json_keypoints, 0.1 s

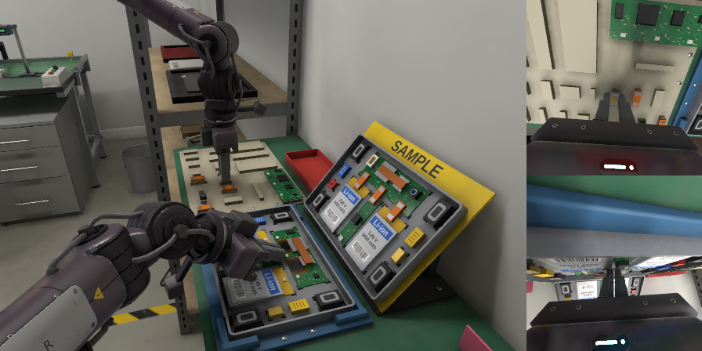R 498 58 16, 78 25 -57, -30 95 2, 3. L 471 347 17, 0 0 -100, 0 -100 0, 15. Base. Camera 358 -368 399, 24 85 -47, 96 -28 0
{"right": {"points": [404.7, 27.3, 84.9, 501.7, 47.2, 16.2, 495.0, 68.7, 16.6]}, "left": {"points": [470.4, 347.5, 137.3, 470.6, 329.6, 17.3, 470.6, 364.4, 17.2]}, "base": [0.0, 0.0, 0.000]}

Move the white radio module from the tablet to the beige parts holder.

{"right": {"points": [402.7, 25.6, 67.0, 496.9, 41.8, -6.9, 489.0, 66.8, -6.8]}, "left": {"points": [472.4, 347.3, 131.4, 472.5, 333.4, 11.4, 472.5, 360.2, 11.3]}}
